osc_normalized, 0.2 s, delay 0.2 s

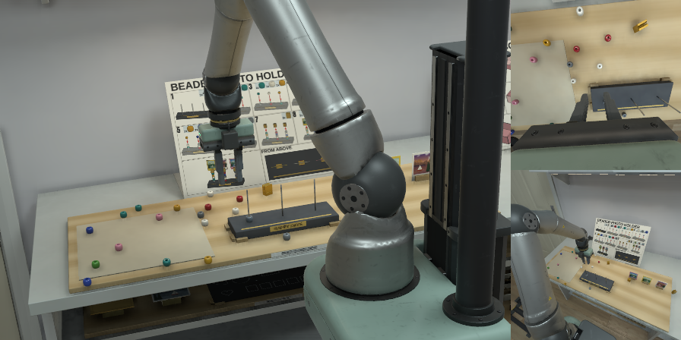R 194 -430 122, 0 1 -100, -100 -3 0, 28. Base. Camera 416 990 682, -18 -92 -36, -97 22 -6

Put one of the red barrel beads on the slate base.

[0.091, -0.196, -0.135, 0.000, 0.000, 0.000, 0.49, 0.000, 0.000, 0.000]
